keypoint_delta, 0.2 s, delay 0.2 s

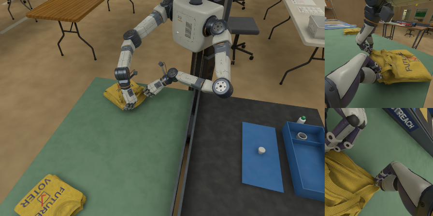R -215 916 919, -38 92 7, 72 34 -60, 0, tips 14 43 125, 22 54 127, 4 51 125, -13 47 122, -28 49 109. L -117 907 1050, -59 74 32, 61 14 78, 0, tips 12 -41 125, 22 -52 126, 2 -50 126, -13 -47 122, -28 -49 110. Camera 1769, 0 71 70, 100 0 0

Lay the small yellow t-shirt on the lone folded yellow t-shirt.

R503502500497498497497498497t506542475i497472486m501489494r500500500l500500500 L504505495495491511489489504t508457475i496527487m503511493r500499500l500500500
